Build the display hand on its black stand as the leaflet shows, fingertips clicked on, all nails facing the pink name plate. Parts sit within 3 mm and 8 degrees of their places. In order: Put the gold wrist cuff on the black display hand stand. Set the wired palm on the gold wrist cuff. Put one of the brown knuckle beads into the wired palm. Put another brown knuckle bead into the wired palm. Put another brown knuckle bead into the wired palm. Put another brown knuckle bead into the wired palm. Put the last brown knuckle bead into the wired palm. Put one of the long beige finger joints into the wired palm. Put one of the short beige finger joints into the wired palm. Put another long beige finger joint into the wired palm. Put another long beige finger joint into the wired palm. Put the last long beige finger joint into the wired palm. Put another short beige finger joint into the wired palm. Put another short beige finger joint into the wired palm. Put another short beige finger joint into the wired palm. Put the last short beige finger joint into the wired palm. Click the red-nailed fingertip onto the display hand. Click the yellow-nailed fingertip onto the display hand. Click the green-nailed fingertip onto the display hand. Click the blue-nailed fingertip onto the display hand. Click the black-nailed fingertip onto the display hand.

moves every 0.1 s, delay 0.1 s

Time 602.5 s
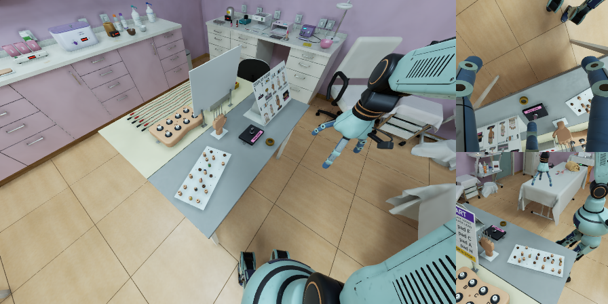C553 R589599333500600501400500508142t500418647i571541647m429541647e559506257

hold
B501499503
B505496509
B510491518
B515487528
B520483537
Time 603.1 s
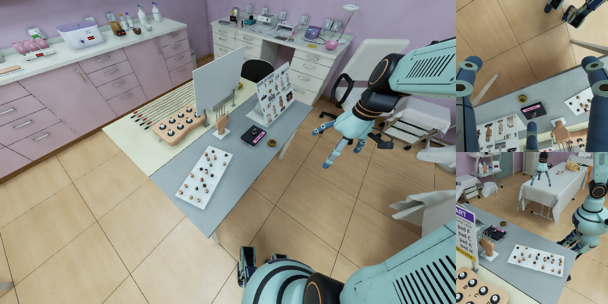C553 R590599333500600501400500508142t500418647i571541647m429541647e560505258

B525479545
B530476552
B533474558
B537471565
B539469570
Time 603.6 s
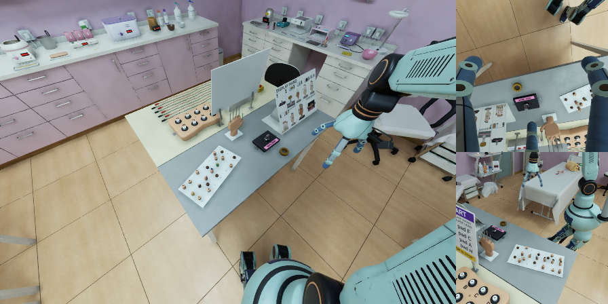C553 R589599333500600501400500508142t500418647i571541647m429541647e558506256

B541468573
B543466577
B544466578
B545465579
B544466578
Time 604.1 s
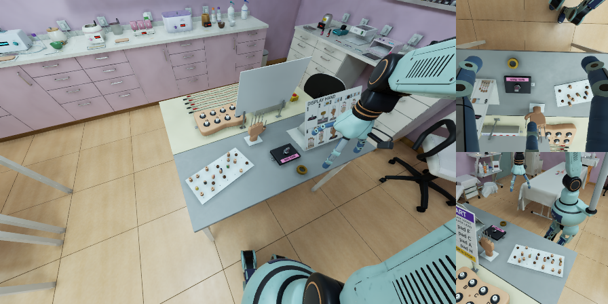C553 R589599333500600501400500508142t500418647i571541647m429541647e557506255

B544467577
B542468574
B539469569
B536471565
B533473560
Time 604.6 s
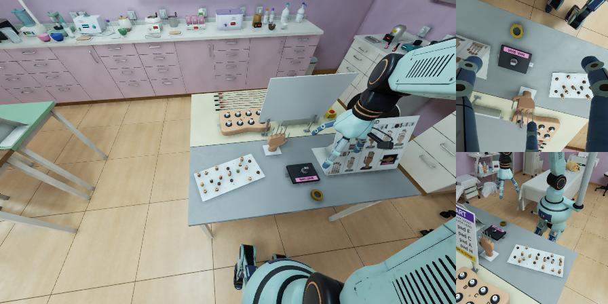C553 R589599333500600500400500508142t500418647i571541647m429541647e558506255

B530476554
B525480545
B520483537
B515487528
B510491519
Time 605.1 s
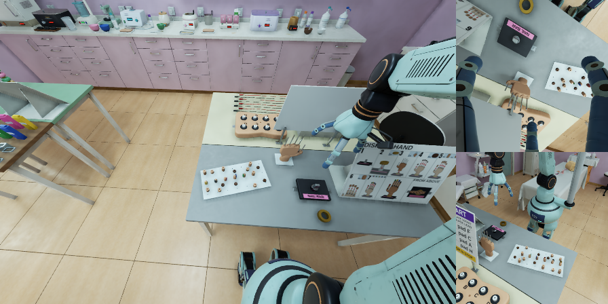C553 R589599333500600500400500508142t500418647i571541647m429541647e559506257

B505495510
hold
hold
hold
hold
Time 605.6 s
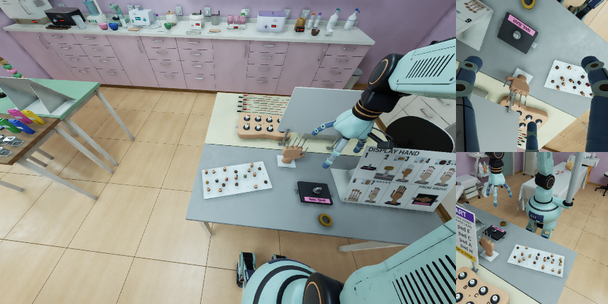C553 R589599333500600501400500508142t500418647i571541647m429541647e560506258

hold
R501504498t500512500i490494500m510494500
R502510495
R505519490t500511499i491495499m509495499
R508527486t500507499i491495499m509495499
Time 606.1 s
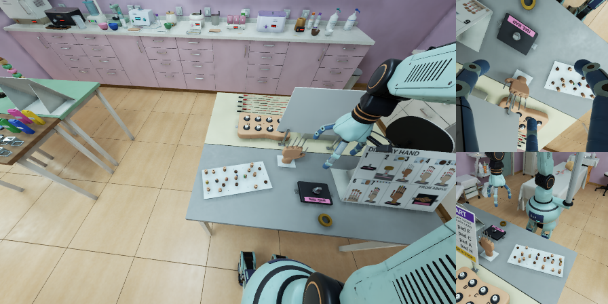C553 R590602331500600501400500508126t500429647i561535647m439535647e560506258

R510536482t500506500i490495500m510495500
R511542479t500505500i490494500m511494500
R512544478500499500500t500506500i489494500m511494500
R512543478t500507500i490494500m510494500
R512544478t500508500i490494500m510494500
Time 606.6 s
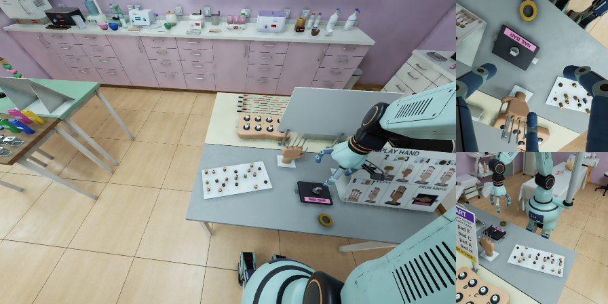C553 R595621322499600500400499508101t500437647i549528647m451528647e563507261

R512544477t500508500i496497500m504497500
R512544477500499499500t500509500i496497500m504497500
R512544478t500509500i497498500m503498500
R512545478t500509500
R512544478t500504500i491495499m509495499
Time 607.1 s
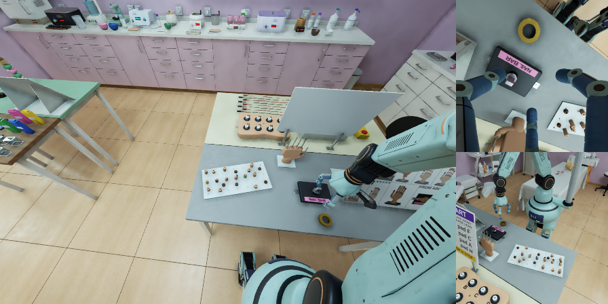C553 R603648309500600500400500506076t500452647i539522647m461522647e572513270

R512543478t500503500i499500500m501500500
R511539480500499500500
R509534482
R507527486
R505518490
